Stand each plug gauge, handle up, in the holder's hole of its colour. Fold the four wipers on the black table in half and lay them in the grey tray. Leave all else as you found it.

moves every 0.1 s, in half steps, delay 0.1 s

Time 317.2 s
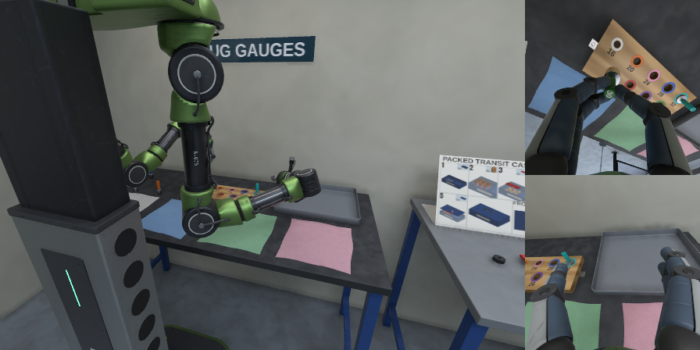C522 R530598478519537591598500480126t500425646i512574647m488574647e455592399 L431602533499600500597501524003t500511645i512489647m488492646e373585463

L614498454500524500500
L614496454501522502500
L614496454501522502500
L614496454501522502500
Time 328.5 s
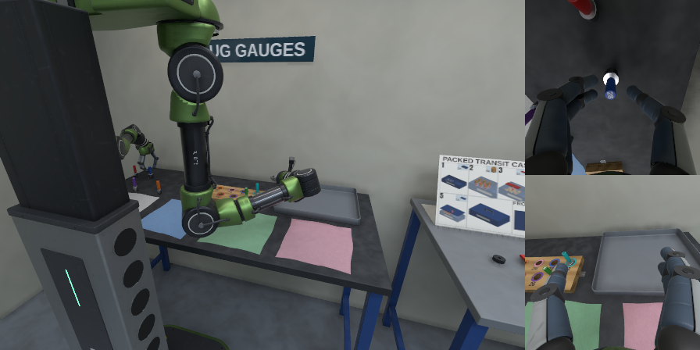C522 R529598478519537591598500480126t500425646i512574647m488574647e455592399 L330628591500600500552500586040t500529645i512472646m488471646e341570491

hold
Lt500495500i500505500m500505500
Lt500495500i500505500m500505500
Lt500495500
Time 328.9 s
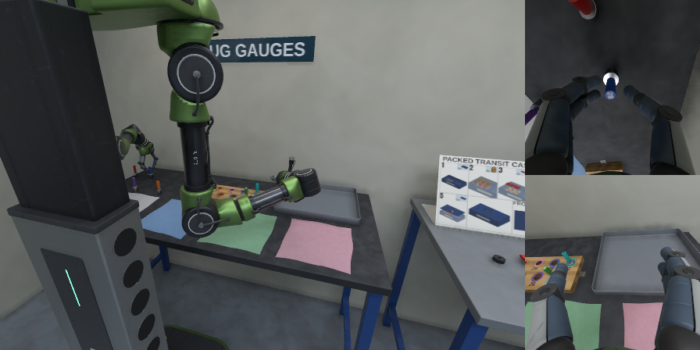C522 R529598478519537591598500480126t500425646i512574647m488574647e455592399 L330628591500600500552500586031t500524645i512477646m488476646e341570491

Lt500495500i500505500m500505500
Lt500495500i500505500m500505500
Lt500495500
Lt500495500i500505500m500505500
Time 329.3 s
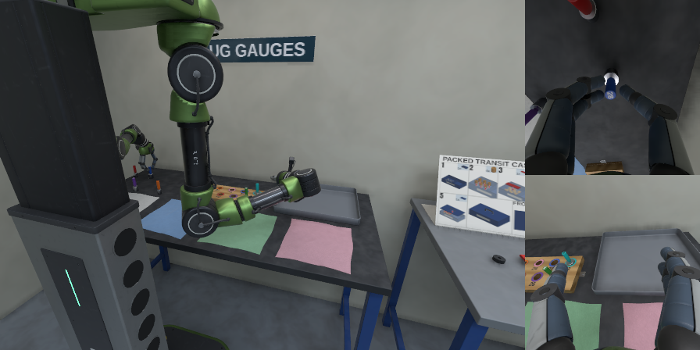C522 R529598478519537591598500480126t500425646i512574647m488574647e455592399 L330628591500600500552500586019t500518645i512482646m488482646e341570491

Lt500495500i500505500m500505500
Lt500495500i500505500
Lt500495500i500505500m500505500
Lt500501500i500505500m500505500
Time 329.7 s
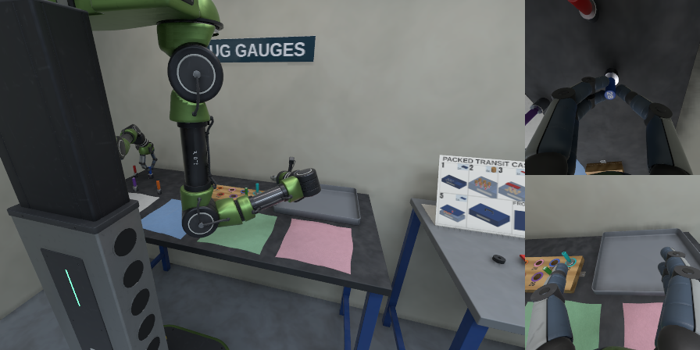C522 R529598478519537591598500480126t500425646i512574647m488574647e455592399 L330628591500600500552500586008t500512645i512488647m488487647e341570491

Lt500499500i500501500m500501500
Lt500494497i500503498m500503498
Lt500489495i500505497m500505497
Lt500488495i500507497m500507497
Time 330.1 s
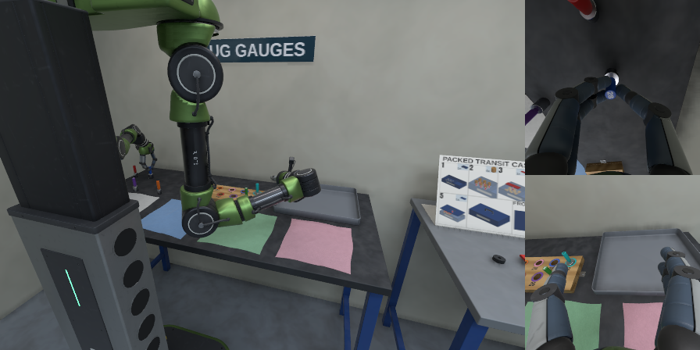C522 R529598478519537591598500480126t500425646i512574647m488574647e455592399 L330628591500600500552500586007t500512646i512490647m488488647e341570491

Lm500508497
hold
Lm500509497
Lt500492496
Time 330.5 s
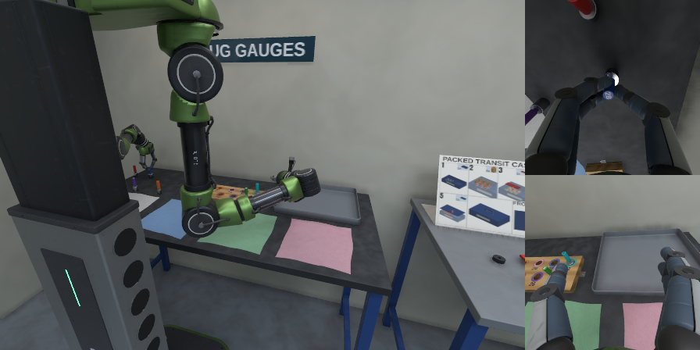C522 R529598479519537591598500480126t500425646i512574647m488574647e455592399 L330628591500600500552500586003t500509645i512490646m488488646e341570491

hold
hold
hold
hold
hold
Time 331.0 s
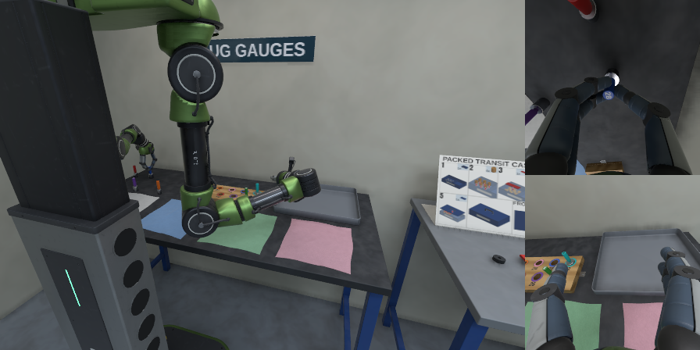C522 R529598478519537591598500480126t500425646i512574647m488574647e455592399 L330628591500600500552500586003t500510644i512490646m488488646e341570491

hold
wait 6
L499486498
L499474498
L499456498
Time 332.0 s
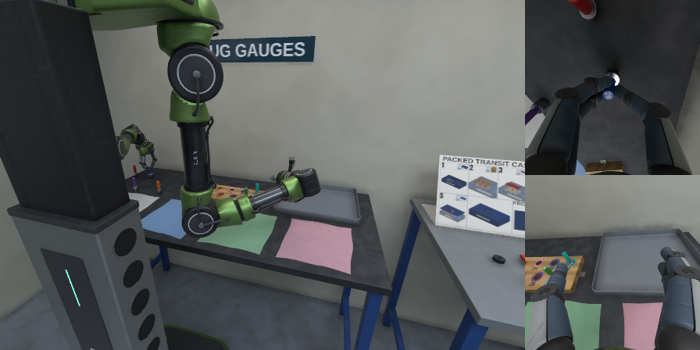C522 R529598479519537591598500480126t500425646i512574647m488574647e455592399 L330628591500600500552500586003t500510644i512490646m488488647e341570491

L501442498
L501424498
L503412497
L518404491500504500500
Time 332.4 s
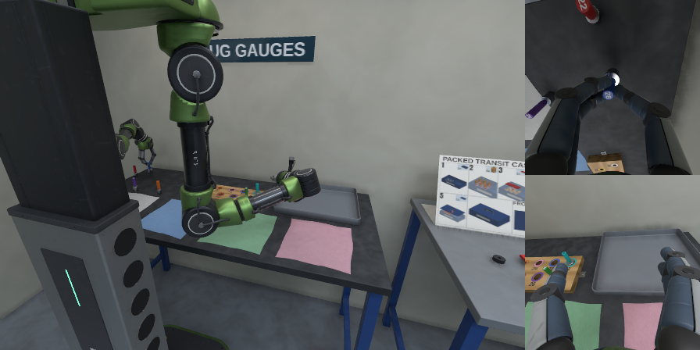C522 R529598479519537591598500480126t500425646i512574647m488574647e455592399 L330619591500600500552500586003t500510644i512490646m488488647e341570492

L539404483500508500500
L570430469500512500500
L595462460500516500500
L611488453499520498500t500492497m500509495
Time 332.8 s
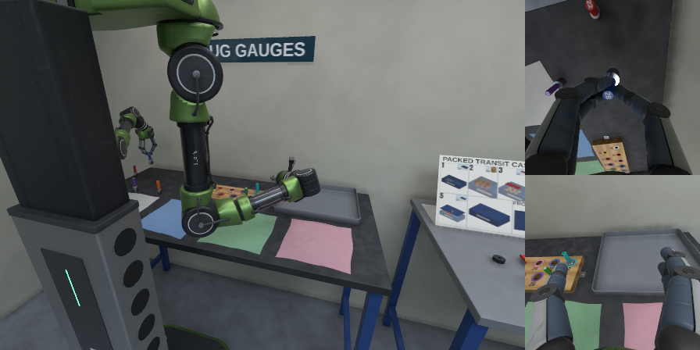C522 R529598479519537591598500480126t500425646i512574647m488574647e455592399 L336603589500600500555500583003t500510644i512490646m488488647e343570491

L615496452499522498500
L617498451498522499500
L617498451498522501500
L617498451500522500500
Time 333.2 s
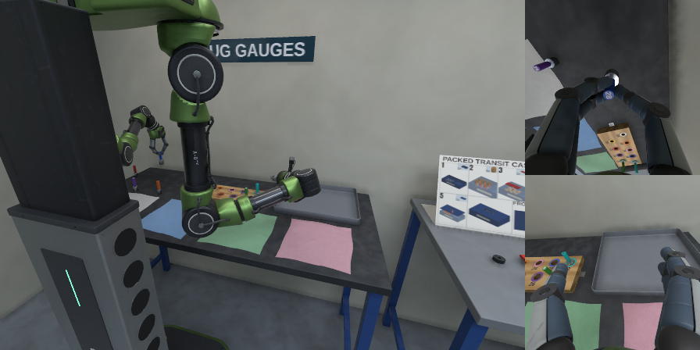C522 R529598478519537591598500480126t500425646i512574647m488574647e455592399 L357602580500600500565500576003t500510645i512491646m488489646e351575486

L615500450500524500500
L615498452499524498500
L615498452499524498500
L615496452499524498500
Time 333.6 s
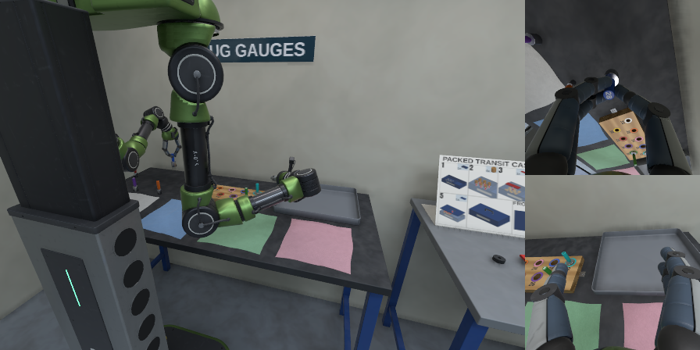C522 R529598478519537591598500480126t500425646i512574647m488574647e455592399 L377602572499600500576500566003t500510645i512491646m488489645e358579481

L615498450500526500500
L615498452500526500500
L615498452500526500500
L615498452499524498500
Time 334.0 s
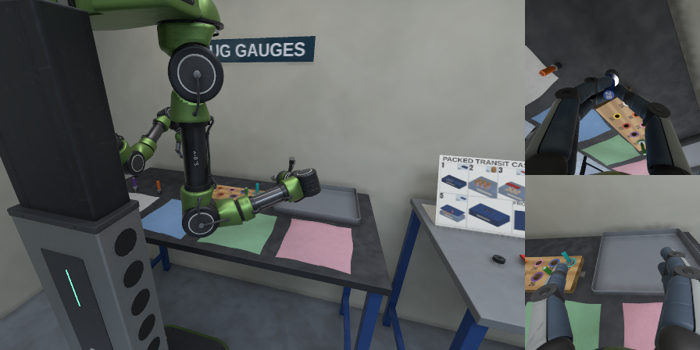C522 R530598478519537591598500480126t500425646i512574647m488574647e455592399 L398602564499600500585500553003t500510645i512491646m488489645e365580477

L615498452499524498500
L615498452499524498500
L615496452500526500500
L615496452500526500500
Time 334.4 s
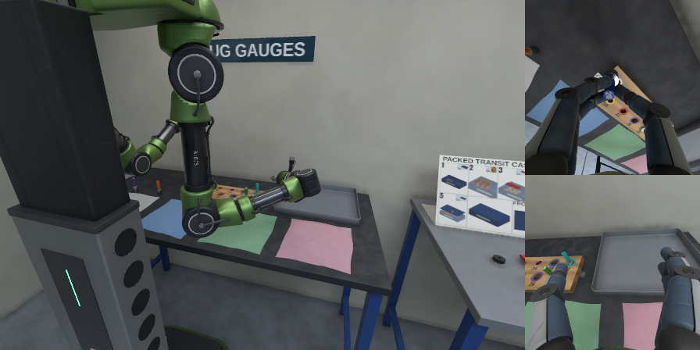C522 R530598478519537591598500480126t500425646i512574647m488574647e455592399 L419602556500600500592500540003t500510645i512491646m488489645e373580475

L615498452500524500500
L615498450500524500500
L613498453498522501500t500492497i500507497m500508497
L613496453498522501500
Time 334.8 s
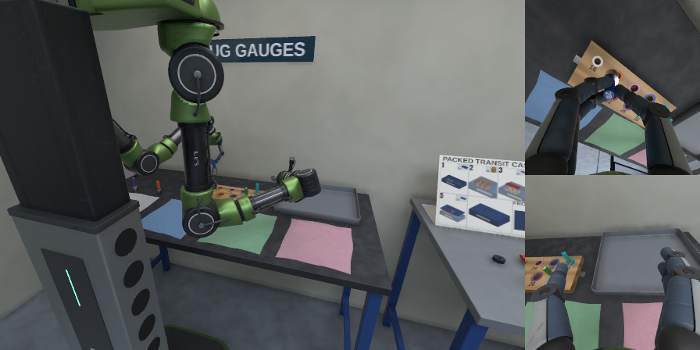C522 R530598478519537591598500480126t500425646i512574647m488574647e455592399 L440602547499600500597501525003t500510645i512491646m488489645e381578474

L615498452499522502500
L615496452499522502500
L613498453499522502500
L600510456499518502500
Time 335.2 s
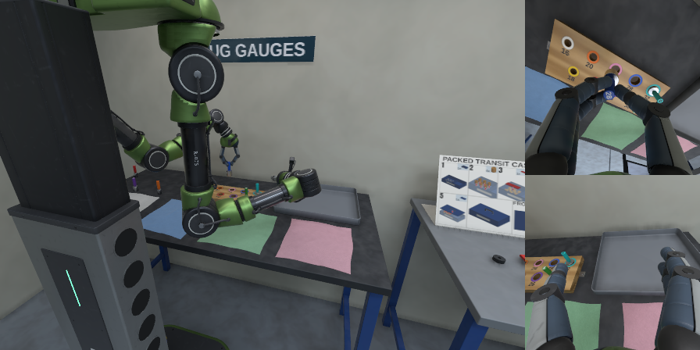C522 R530598478519537591598500480126t500425646i512574647m488574647e455592399 L461602539497600499599503511003t500510645i512491646m488489646e392573475

L583528463499516502500
L553546474
L525558486500506500500
L507560494
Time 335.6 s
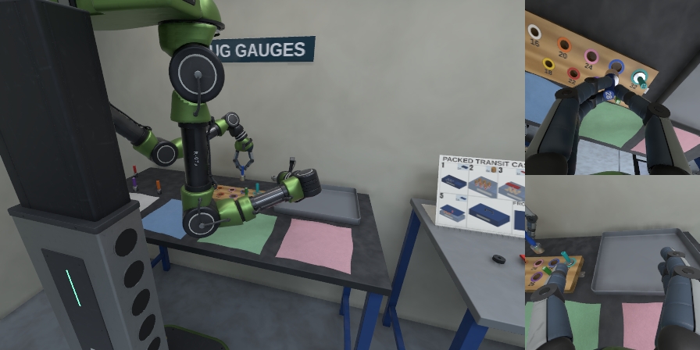C522 R530598478519537591598500480126t500425646i512574647m488574647e455592399 L477606533494600499600506501003t500510645i512491646m488489646e401568475

L499554498
L498540499
L498530499
L498516499
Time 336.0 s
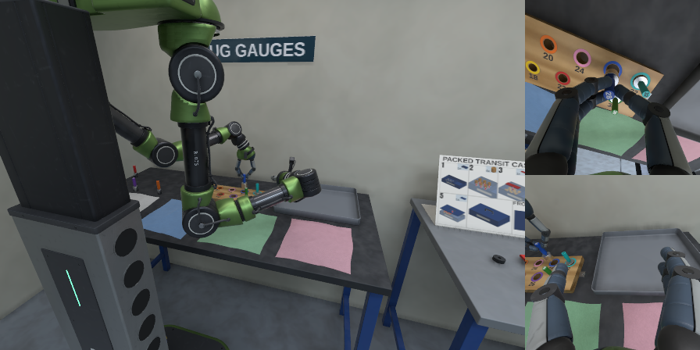C522 R530598478519537591598500480126t500425646i512574647m488574647e455592399 L478617532494600499600506500003t500510645i512491646m488489646e401568474

hold
hold
hold
hold
hold
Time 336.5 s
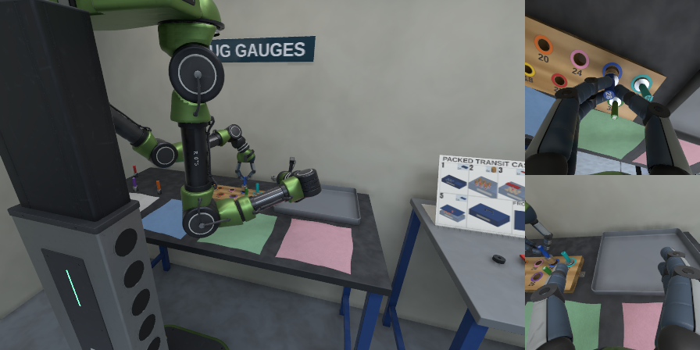C522 R530598478519537591598500480126t500425646i512574647m488574647e455592399 L478619532495600499600505500003t500510645i512491646m488489646e400569474

L496496499
hold
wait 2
L496500499503500497500
L496502499505500496500
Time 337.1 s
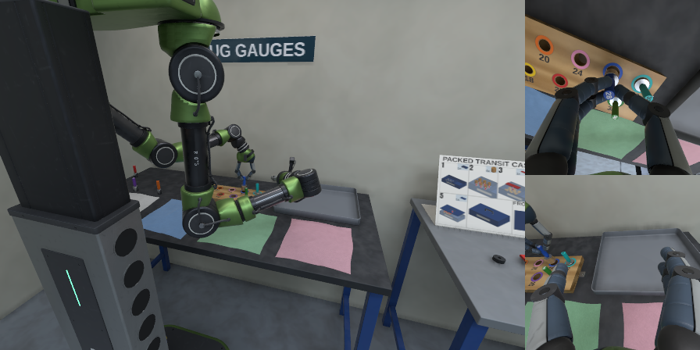C522 R530598478519537591598500480126t500425646i512574647m488574647e455592399 L478619532495600499600505500003t500510645i512491646m488489646e400569474

L496504499
L498504499
L498504499502500499500
L498504499
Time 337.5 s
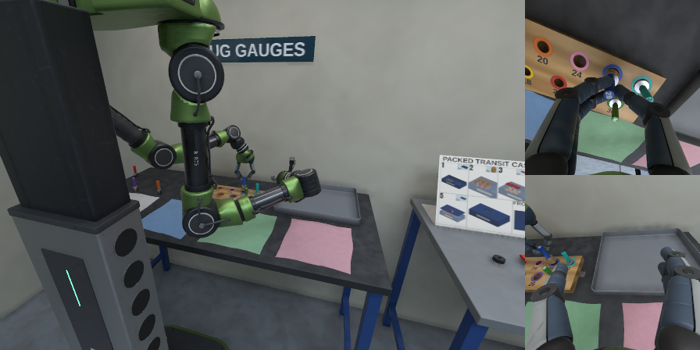C522 R530598478519537591598500480126t500425646i512574647m488574647e455592399 L478620532496600501600504500003t500510645i512491646m488489646e399570473

L498506499
L498508499
L498512499
L498514499
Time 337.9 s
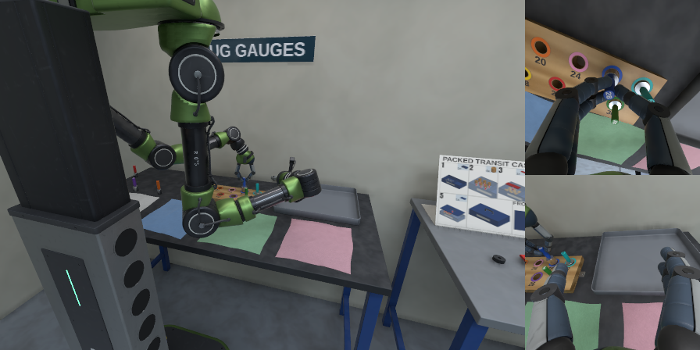C522 R530598478519537591598500480126t500425646i512574647m488574647e455592399 L478621532496600502600504500003t500510645i512491646m488489646e399570473

L497516497
L497516497
L498514499
L498512499
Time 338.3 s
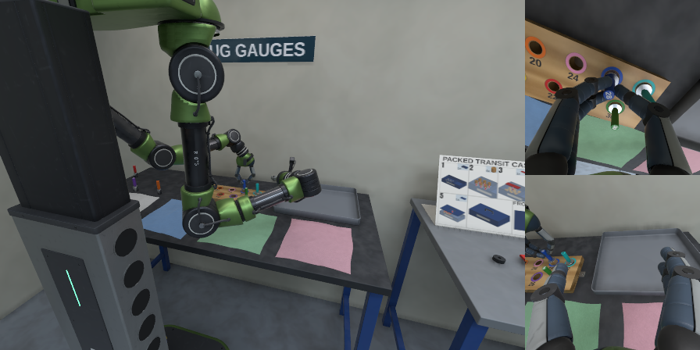C522 R530598478519537591598500480126t500425646i512574647m488574647e455592399 L478624532496600502600504500003t500510645i512491646m488489646e399571472

L498506499
L498504499
hold
hold
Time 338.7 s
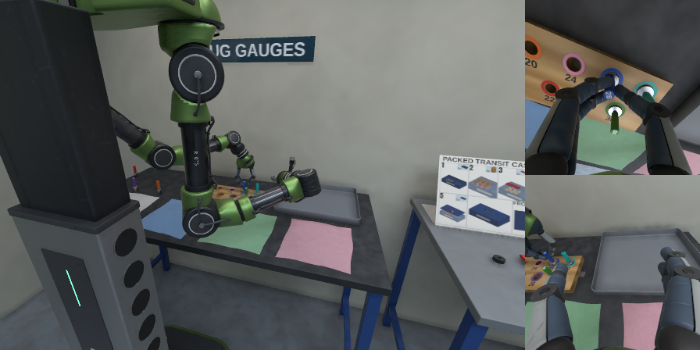C522 R530598478519537591598500480126t500425646i512574647m488574647e455592399 L478627532496600502600504500003t500510645i512491646m488489646e399571472

hold
Lt500496499i500504499m500504499
Lt500499500i500501500m500501500
Lt500501500i500498500m500498500
Lt500503500i500497500m500497500
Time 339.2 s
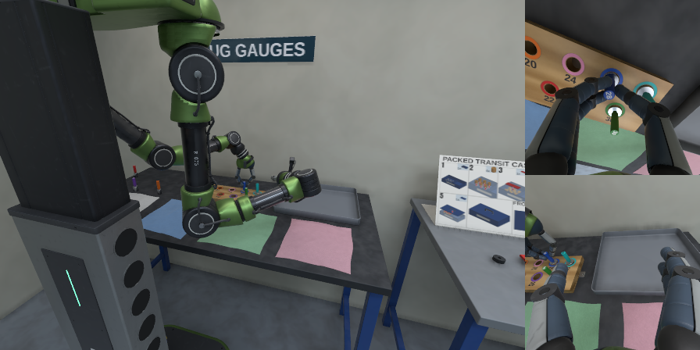C522 R530598478519537591598500480126t500425646i512574647m488574647e455592399 L478627532496600502600504500004t500511645i512490646m488488646e399571472

Lt500504500i500496500m500496500
Lt500509500i500490500m500492500
Lt500516500i500482500m500484500
Li500486500m500488500
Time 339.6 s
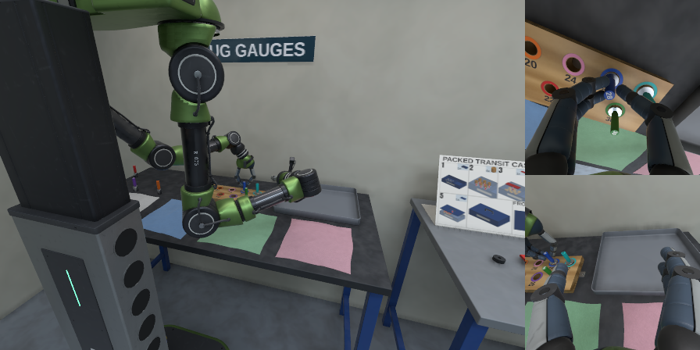C522 R530598478519537591598500480126t500425646i512574647m488574647e455592399 L478627532496600502600504500013t500515645i512486646m488484646e399571472

hold
hold
hold
hold
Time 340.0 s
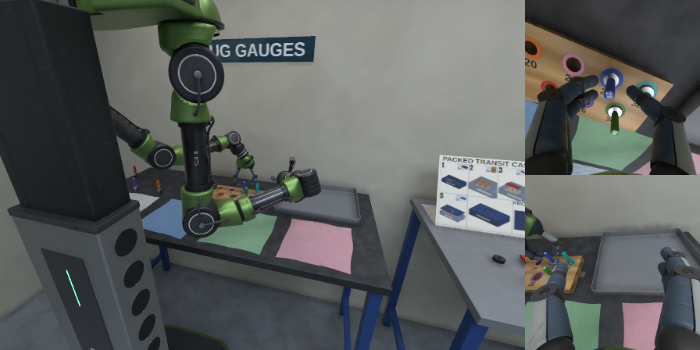C522 R530598478519537591598500480126t500425646i512574647m488574647e455592399 L478627532496600502600504500040t500529645i512472646m488472646e399571472

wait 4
L498492499
L498478499
L498456499
L496436499
L479426500499498498500
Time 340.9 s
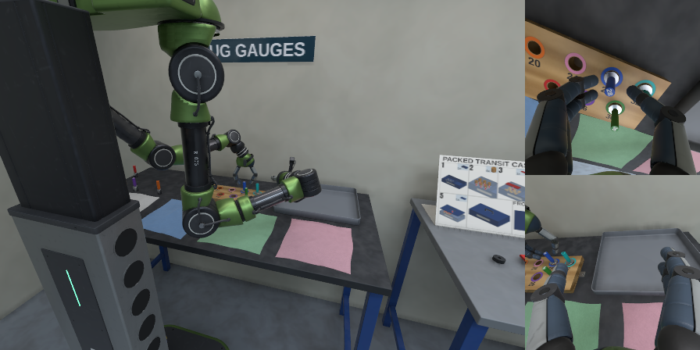C522 R530598478519537591598500480126t500425646i512574647m488574647e455592399 L478623532496600502600504500040t500529645i512472646m488472646e399571472

L449426502499492498500
L414444506499488498500
L390466509499484498500
L378488510497482497500
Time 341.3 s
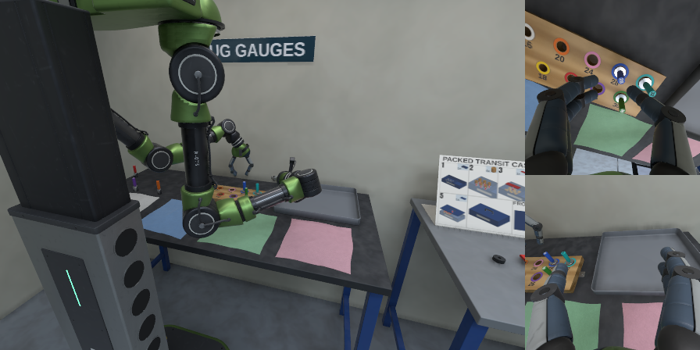C522 R530598478519537591598500480126t500425646i512574647m488574647e455592399 L471611533498600502600502504040t500529645i512472646m488472646e395573472

L374496510497482497500
L374500510498482499500
L374500511499480498500
L374500511500478500500
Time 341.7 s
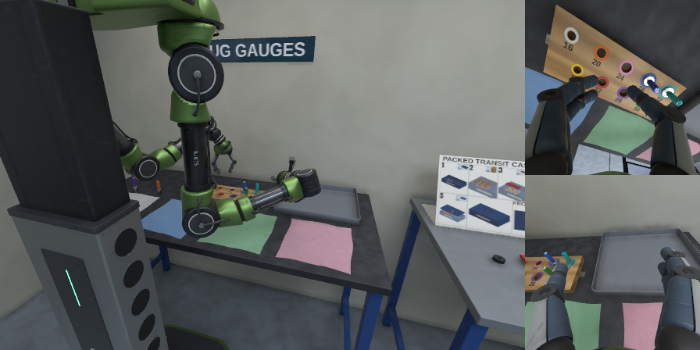C522 R530598478519537591598500480126t500425646i512574647m488574647e455592399 L449610535500600500599500515040t500529645i512472646m488472646e382581467

L374498510500476500500
L374498510498476501500
L374500510498476501500
L374500510501476502500
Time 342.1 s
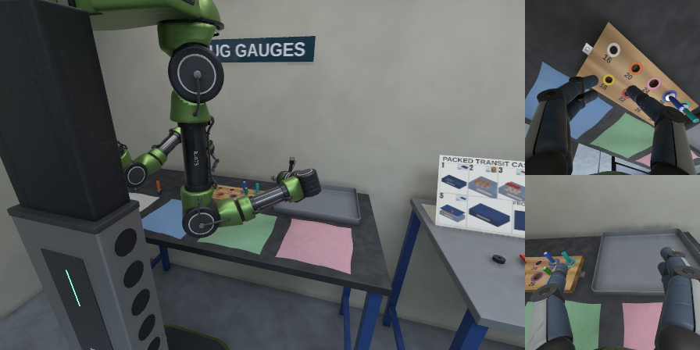C522 R530598478519537591598500480126t500425646i512574647m488574647e455592399 L427610537501600500596499529040t500529645i512472646m488472646e371586462

L374500510501474502500
L374498510501472502500
L374498510500472500500
L374500510500472500500
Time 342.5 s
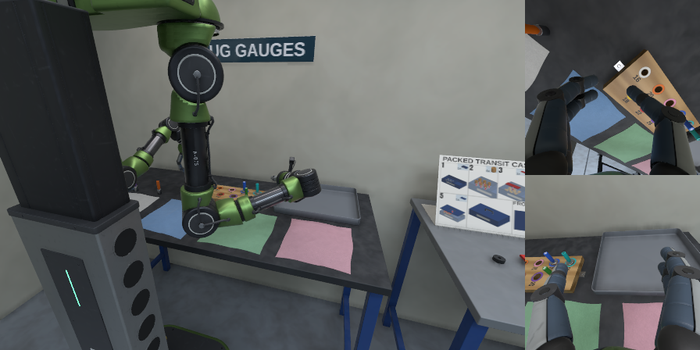C522 R530598478519537591598500480126t500425646i512574647m488574647e455592399 L404610539500600500590500544040t500529645i512472646m488472646e363589457

L374500512501470502500
L374500512499470502500
L376498511501470502500
L376498509501470502500
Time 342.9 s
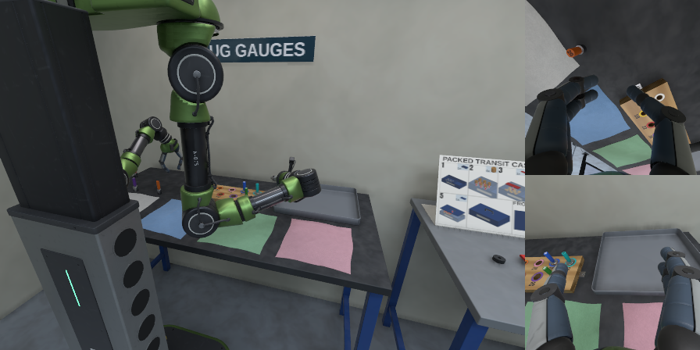C522 R530598478519537591598500480126t500425646i512574647m488574647e455592399 L382610541501600500580500559040t500529645i512472646m488472646e357590453

L376500509501470502500
L374500510501468502500
L374500510500468500500
L374498510500468500500
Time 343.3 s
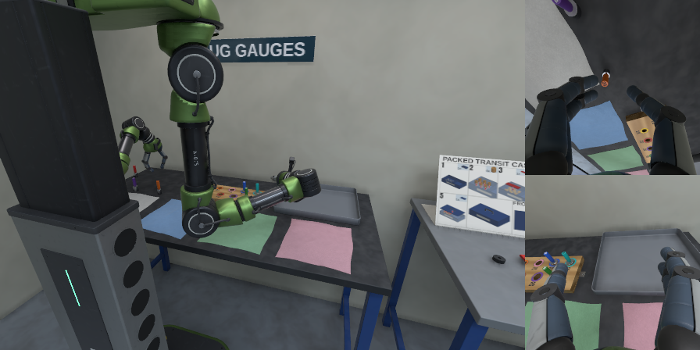C522 R530598478519537591598500480126t500425646i512574647m488574647e455592399 L360610544500600500568500573040t500529645i512472646m488472646e353590452

L376498509501470502500
L386508508499472502500
L400526508499476502500
L428544504501482502500
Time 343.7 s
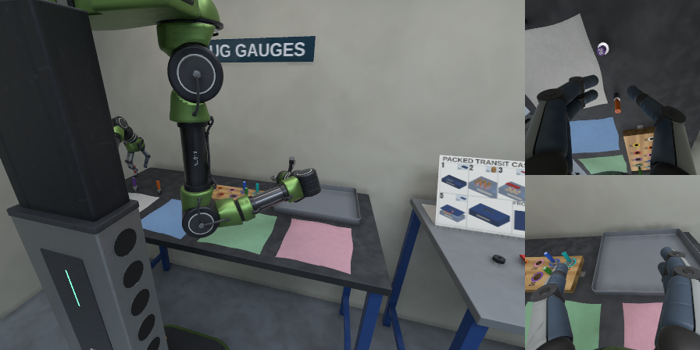C522 R529598478519537591598500480126t500425646i512574647m488574647e455592399 L338610546501600500553500585040t500529645i512472646m488472646e348590454

L459560502
L483564499
L496560499
L499548498
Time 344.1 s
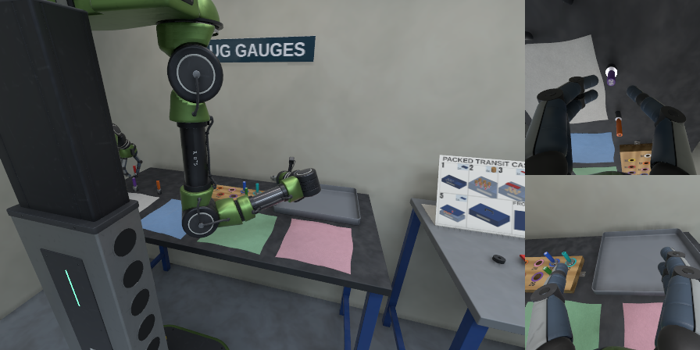C522 R529598478519537591598500480126t500425646i512574647m488574647e455592399 L328620546500600500546500589040t500529645i512472646m488472646e347590453

L501536498
L501524498
hold
hold
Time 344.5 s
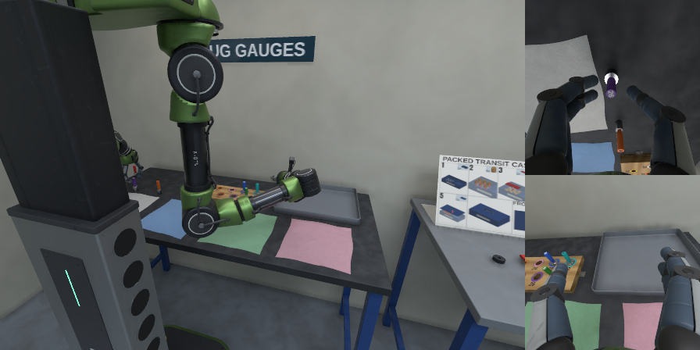C522 R529598478519537591598500480126t500425646i512574647m488574647e455592399 L328627547500600500546500589040t500529645i512472646m488472646e347590451

L499500498
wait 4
L501498498
hold
hold
hold
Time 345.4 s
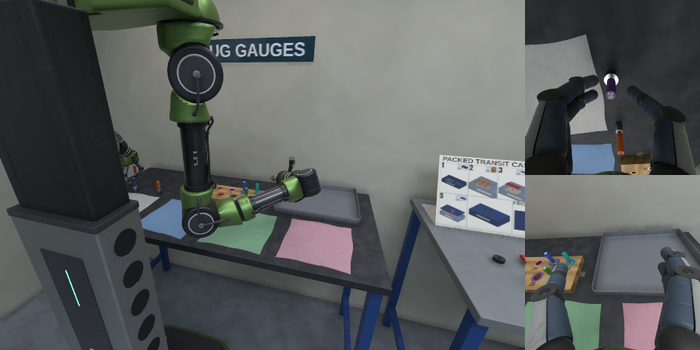C522 R529598478519537591598500480126t500425646i512574647m488574647e455592399 L328628546500600500546500589040t500529645i512472646m488472646e348590451

Lt500496500i500504500m500503500
L501500498m500504500
Lt500496500i500504500
Lt500496500i500504500m500504500
Lt500496500i500504500m500504500
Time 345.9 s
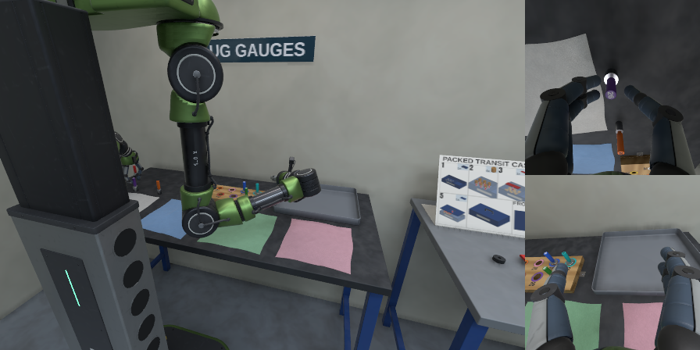C522 R529598478519537591598500480126t500425646i512574647m488574647e455592399 L329628546500600500546500589032t500525645i512476646m488475646e348590451

Lt500496500i500504500m500504500
Lt500496500i500504500m500504500
Lt500496500i500504500m500504500
Lt500496500i500504500m500504500
